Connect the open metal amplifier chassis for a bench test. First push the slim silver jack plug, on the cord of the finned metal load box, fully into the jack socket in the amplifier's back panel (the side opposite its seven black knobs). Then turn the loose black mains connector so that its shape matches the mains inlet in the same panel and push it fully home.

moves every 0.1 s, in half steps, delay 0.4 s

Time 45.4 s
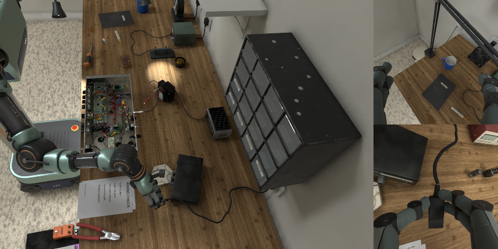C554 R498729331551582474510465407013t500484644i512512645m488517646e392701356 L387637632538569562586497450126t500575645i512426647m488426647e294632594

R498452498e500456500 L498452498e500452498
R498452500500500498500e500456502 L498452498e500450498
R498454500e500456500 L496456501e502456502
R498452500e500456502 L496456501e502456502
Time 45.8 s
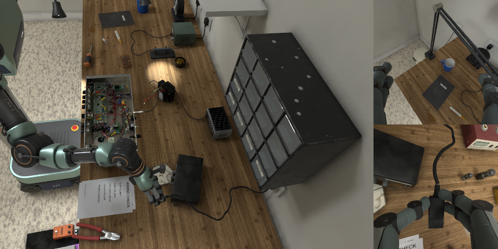C554 R498721331551582474510465407013t500484644i512512645m488517646e392692356 L387628632538569562586497450126t500575645i512426647m488426647e294623594

R498454498e502456502 L496456501e500456500
R498454498e502456502 L498454500e500452498
R498456498e502456502 L498456498e500456500
R496458501e500458502 L496458499e503464504
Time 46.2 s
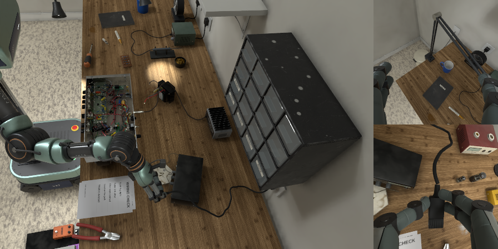C554 R498712331551582474510464407013t500484644i512512645m488517646e392683356 L387619632538569562586497450126t500575645i512426647m488426647e294614594

R496466501t500533481m500465480e501460504 L496466501e508482513
R498478500e501474504 L498480500e508492511
R498490500 L498494500e505496505
Le500496498
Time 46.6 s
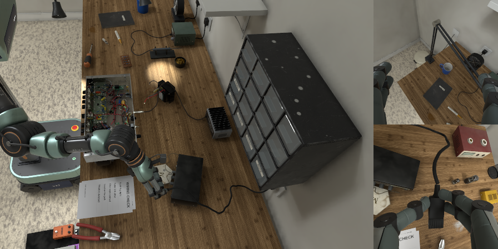C554 R498703331551582474510464407013t500484644i512512645m488517646e392674355 L388610632538569562586497450126t500575645i512426647m488426647e294605594

hold
hold
hold
hold
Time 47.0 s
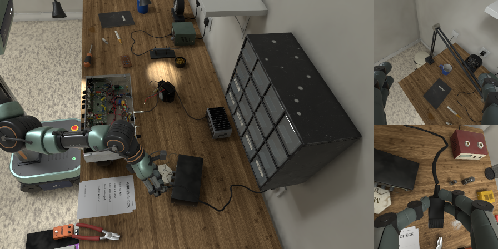C554 R498699331551582474510464407013t500484644i512512645m488517646e391671356 L388607632538569562586497450126t500575645i512426647m488426647e295605596

R499502531500498500500
R499508563502494500500
R497514598504490499500
R491514613504488499500
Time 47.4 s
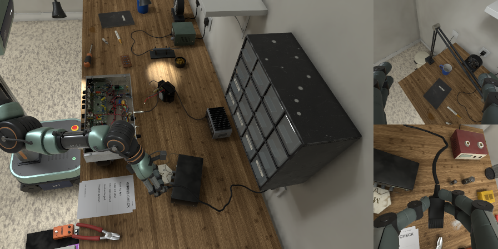C554 R498699331551582474510464407013t500484644i512512645m488517646e391671356 L388606632538569562586497450126t500575645i512426647m488426647e295604596

R485514622506488499500
R479510623506490499500
R473508623508490499500
R468510619510492500500i500479490m500465479
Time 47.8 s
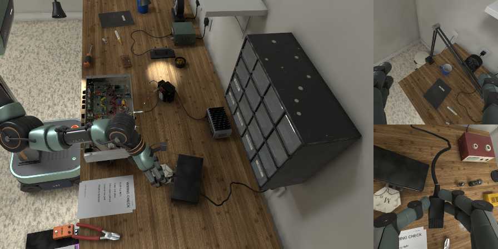C554 R498702345553582478514466407013t500484644i512512645m488517646e391677360 L388606632538569562586497450126t500575645i512426647m488426647e295604596

R467524611513494506500
R470546595513496514500
R483578556511498529500
R495600519509498539500
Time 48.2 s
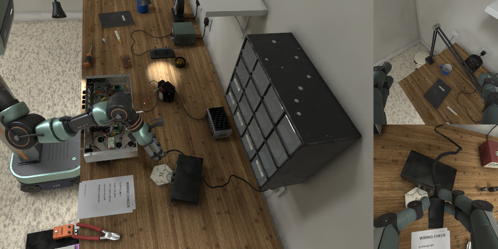C554 R494704371555583485521470407013t500484644i512512645m488517646e388686369 L388606632538569562586497450126t500575645i512426647m488426647e295604596

R497598507507498541500
R493578507506496533500
R493542505503498520500
hold
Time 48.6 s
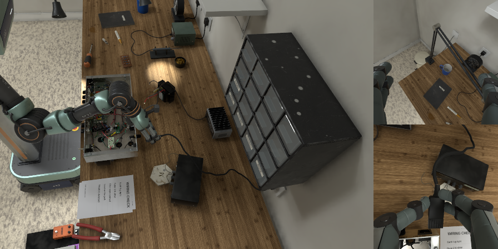C554 R489717387542590493526481405013t500484644i512512645m488517646e391691380 L387606633538569562586497450126t500575645i512426647m488426647e295604596

hold
hold
R498498498
hold
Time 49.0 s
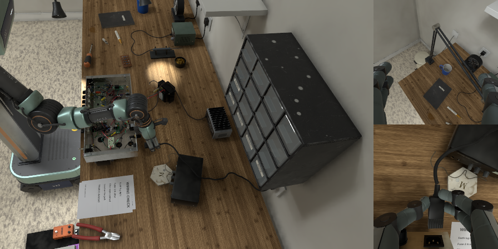C554 R488731389523597497531490405013t500484644i512512645m488517646e396689386 L388606632538569562586497450126t500575645i512426647m488426647e295604596

R494500499498500498500
R483500497494498499500t500532482m500465478
R473500495492498499500
R470500493490498500500
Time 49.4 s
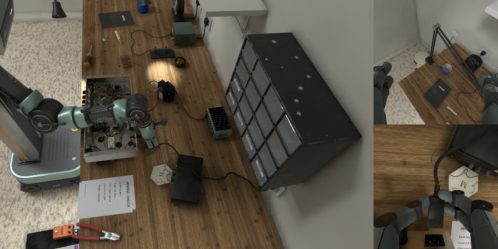C554 R488731389523597497531490405013t500484644i512512645m488517646e396689386 L387606632538569562586497450126t500575645i512426647m488426647e295604596

R479500494492500499500
R487500498
hold
hold
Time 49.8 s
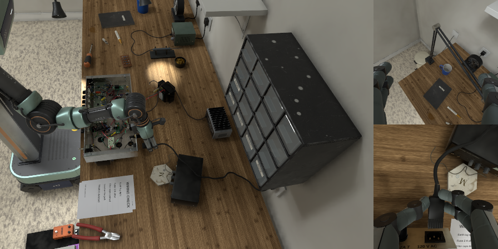C554 R484731388524597493531485406013t500484644i512512645m488517646e392692385 L388606633538569562586497450126t500575645i512426647m488426647e295604596

hold
hold
hold
R500498498
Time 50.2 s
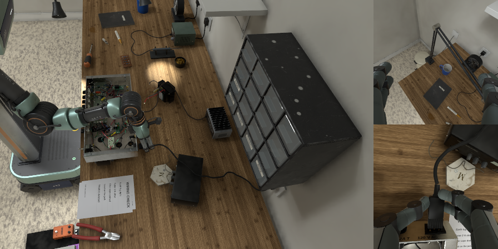C554 R482731388524597490531483407013t500484644i512512645m488517646e391693385 L388606633538569562586497450126t500575645i512426647m488426647e295604596

R500500498
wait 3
R496498499498500500500
R493498497498500502500
R491498497
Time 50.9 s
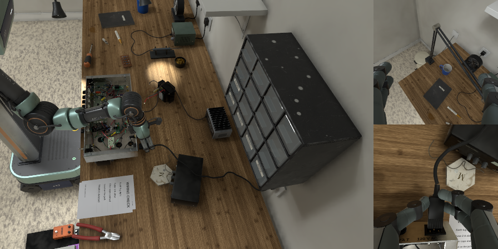C554 R483732387524597490531483407013t500484644i512512645m488517646e391693385 L388606633538569562586497450126t500575645i512426647m488426647e295604596

R493496497
R494498499
R496500499502500498500
R495498497503500491500
R493494497502500487500
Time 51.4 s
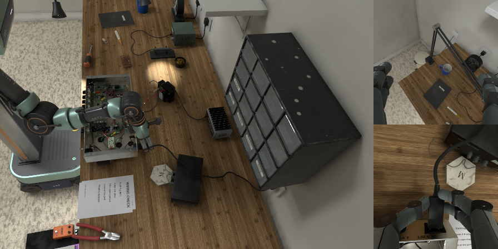C554 R482732387523597489531482407013t500484644i512512645m488517646e391693385 L388606633538569562586497450126t500575645i512426647m488426647e295604596

R491492497502500486500
R491494497502500489500
R489496498503498493500
R491496497
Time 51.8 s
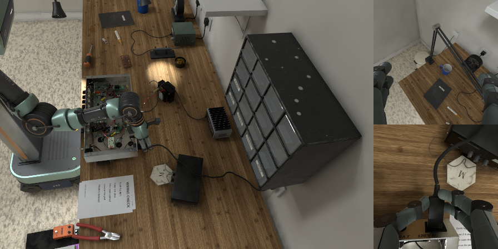C554 R481732387526596490531482407013t500484644i512512645m488517646e388694382 L388606633538569562586497450126t500575645i512426647m488426647e295604596

R489498498500500500500
R487498496
R485498496
R485500496
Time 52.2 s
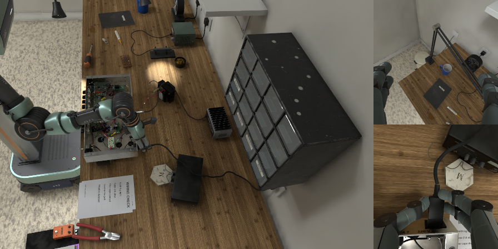C554 R480731387533594492530481407013t500484644i512512645m488516646e384695379 L388606632538569562586497450126t500575645i512426647m488426647e295604596

Ri500480491m500464478
hold
hold
hold
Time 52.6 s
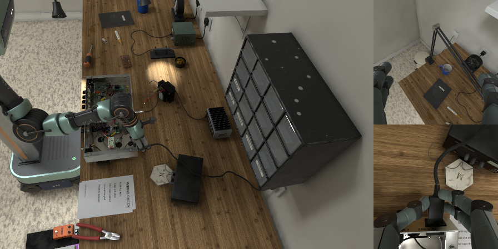C554 R479731387533594492530481406013t500484644i512512645m488517646e383695378 L388606633538569562586497450126t500575645i512426647m488426647e295604596

R487498496
R483498497
R481500495
R479500496
R479500494
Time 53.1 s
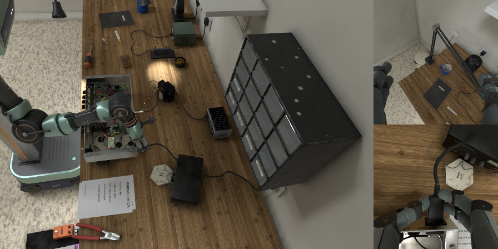C554 R479730387533594492530481406013t500484644i512512645m488516646e383695378 L388606632538569562586497450126t500575645i512426647m488426647e295605596

R479500494t500535478i500475486m500470485
R479502496
hold
hold
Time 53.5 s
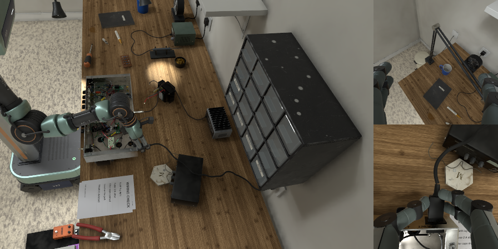C554 R479730387534594492530481407013t500484644i512512645m488517646e382695377 L388606633538569562586497450126t500575645i512426647m488426647e295605596

hold
R479502496499498504500
R477502496499496504500
R477502494501502504500
R476502492501510506500
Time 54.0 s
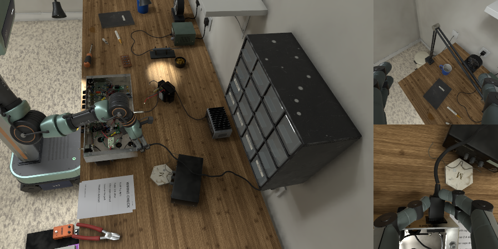C554 R478730387534594492530481407013t500485644i512512645m488517647e382695377 L388606633538569562586497450126t500575645i512426647m488426647e295605596

R483500495501504504500
R488502500498494502500
R490502500498496502500
R489500498500506502500
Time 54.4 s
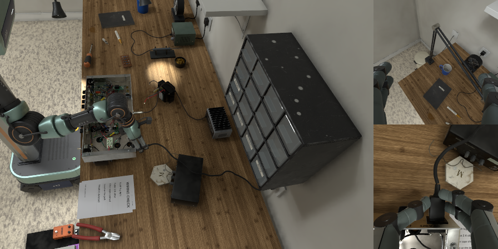C554 R476730386534594492529481406013t500485644i512512645m488518647e381696376 L388606632538569562586497449126t500575645i512426647m488426647e295605596

hold
R489500498500500502500
hold
hold
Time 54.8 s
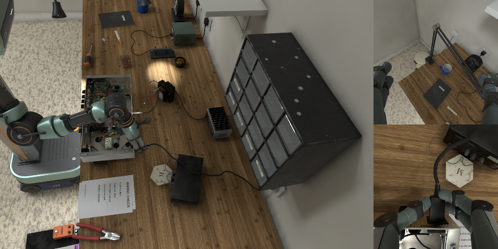C554 R476730386533594491530481407013t500485644i512512645m488518647e380696376 L388606633538569562586497450126t500575645i512426647m488426647e295604596

hold
R494500499
R500502498500500500500t500526486i500480491m500475489
Rt500509496i500493497m500491497
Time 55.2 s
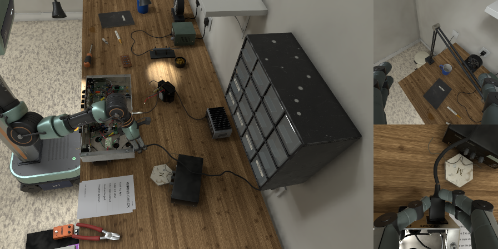C554 R476730386533594492530481407013t500485644i512512645m488518647e380696375 L388606632538569562586497450126t500575645i512426647m488426647e295604596

Rt500499500i500501500m500501500
Rt500498500i500502500m500502500
Rt500497500i500503500m500503500
Rt500496500i500504500m500503500
Rt500497500m500503500
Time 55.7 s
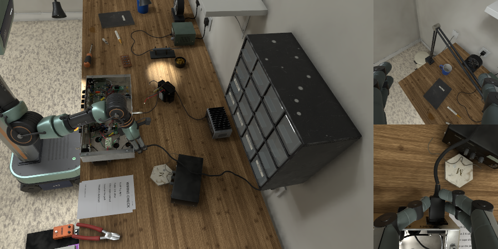C554 R476731386534594492530481407015t500484644i512513646m488519647e380696376 L387606632538569562586497450126t500575645i512426647m488426647e295604596

Rt500499500
R498492498t500497500i500506499m500503499
R502466500t500487501i500517500m500510499
R506442499498494500500t500485501i500520500m500510499
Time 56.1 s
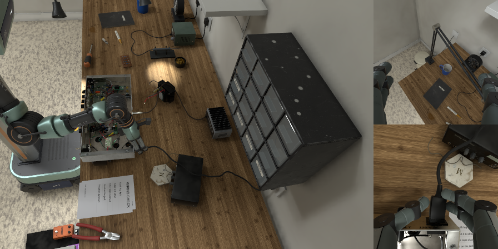C554 R476731386533594492530481407023t500480644i512518646m488524647e381696376 L388606632538569562586497450126t500575645i512426647m488426647e295604596

R505450495492468510500t500488501i500513501
R500478490483440521500i500504501
R496496489482424525500
R494502491484418527500t500498500
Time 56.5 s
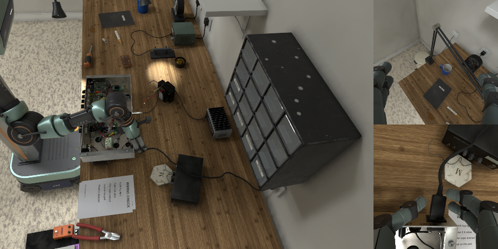C554 R476725386533594492532481407043t500471645i512531646m488531647e383694375 L387606632538569562586497450126t500575645i512426647m488426647e295604596

R493500493488416526500
R493498495492416524500
R489498494494416523500t500498501
R489498496498416523500t500497501
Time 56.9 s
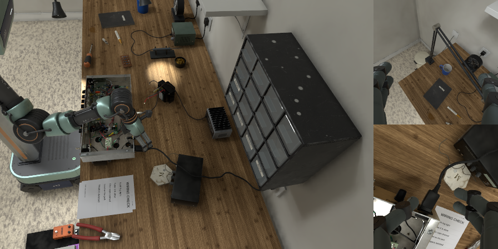C554 R476723384521598494574480436052t500465645i512535647m488535646e389691376 L388606633538569562586497450126t500575645i512426647m488426647e295604596

R492496499501426518500
R494494499502442514500
R494496499501468508500
hold
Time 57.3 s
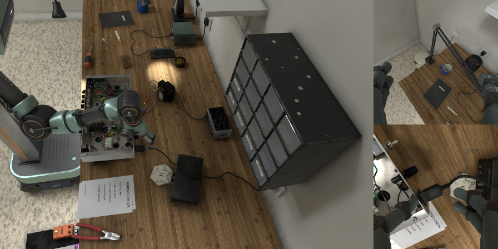C554 R474723384506600498599493489053t500464645i512535647m488535646e394687378 L387606633538569562586497450126t500575645i512426647m488426647e295604596

R498498500500498500500
R498498498
R500500498
R505508493499504508500
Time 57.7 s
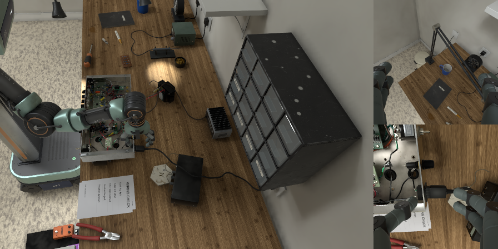C554 R473722384500600500599500516054t500464646i512535647m488535646e397685379 L388606633538569562586497450126t500575645i512426647m488426647e295604596

R510518490499508516500
R511524492496508523500
R506526497495506527500t500504500i500495500m500496500
R497522505495504529500t500512500i500488500m500488500
R491516508497502529500i500487500
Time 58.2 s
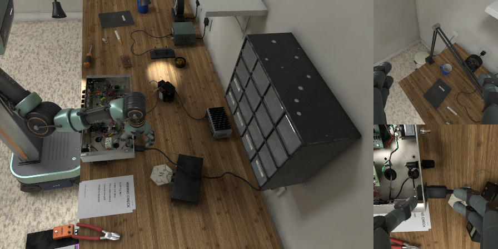C554 R474723383496600500599504515054t500464646i512535647m488535646e400683382 L387606632538569562586497450126t500575645i512426647m488426647e295604596

R491508508499500518500t500499500i500489500m500488500
R494504503499498506500t500508498i500493498m500496499
R494504501t500523491i500483494m500485495
Rt500538482i500474489m500476490
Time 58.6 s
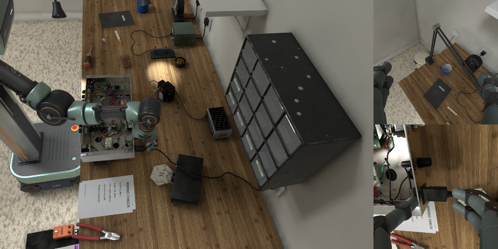C554 R474728383476597498597524510043t500469646i512529647m488529647e410675390 L388606633538569562586497450126t500575645i512426647m488426647e295604596

R492500501500498500500t500540480i500471488m500472489
R494500501502494498500t500541480i500469488m500471489
R496500501501492496500i500473490m500474491
R496500501499494496500i500475492m500476492
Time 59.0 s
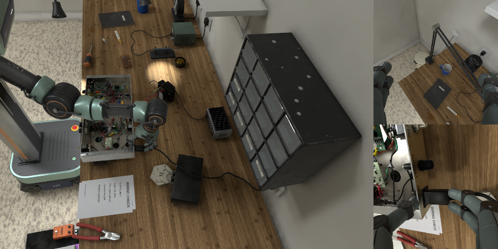C554 R474729384472596497595528511040t500469645i512527646m488527646e411674391 L388606632538569562586497450126t500575645i512426647m488426647e295605596

R496500501500494498500t500540480
R498500500500496500500t500539480
hold
R498500500501502504500i500474490
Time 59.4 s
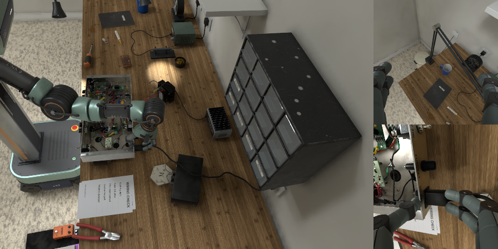C554 R474729384476597497596524515032t500472645i512522644m488522644e408677390 L387606633538569562586497450126t500575645i512426647m488426647e295604596

hold
hold
R498500498498500502500i500474491
hold
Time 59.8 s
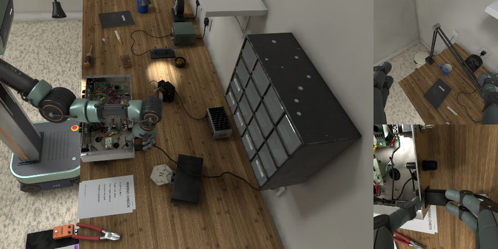C554 R474729384478597496596523517032t500473645i512522645m488522644e408678390 L387606633538569562586497450126t500575645i512426647m488426647e295604596

hold
hold
hold
hold
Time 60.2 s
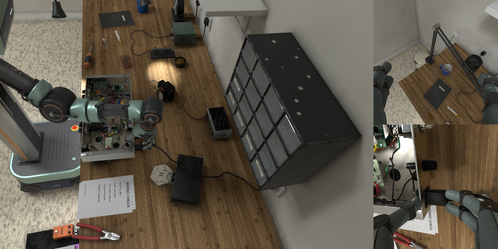C554 R474729384477597496596523516032t500473645i512522645m488522644e408678390 L387606633538569562586497450126t500575645i512426647m488426647e295604596

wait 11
Ri500475491
hold
hold
hold
Rt500539479
hold
hold
hold
hold
R498498498t500531486i500481494m500481494
R500492498500500500500t500511497i500493499m500493499
R497480496502502487500t500499500i500501500m500501500
R495468495503502473500t500498500i500502500m500502500
R495454495505500461500t500497500i500503500m500503500
R493452495508500452500t500495500i500506500m500506500
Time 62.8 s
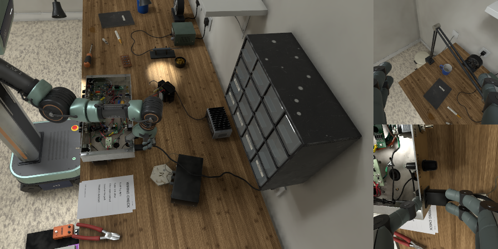C554 R474728384477597496596523516033t500473645i512522645m488522645e407678390 L387606633538569562586497450126t500575645i512426647m488426647e295604596

R502450487501500447500t500495500i500509501m500509501
R517448479490502443500t500496500i500508501m500508501
R527440479483502440500i500506501m500506501
R525430492483500438500t500498501m500504501
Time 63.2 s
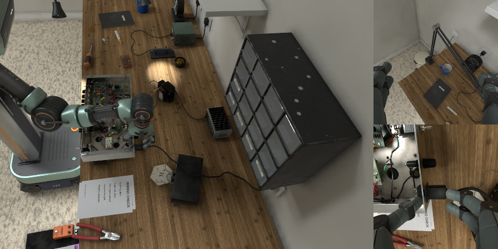C554 R474722384498600499599502516037t500470645i512524645m488524645e396686378 L387606632538569562586497450126t500575645i512426647m488426647e295604596

R515426505486494444500i500502501
R507432515490492453500
R500456514495494470500
R499480508
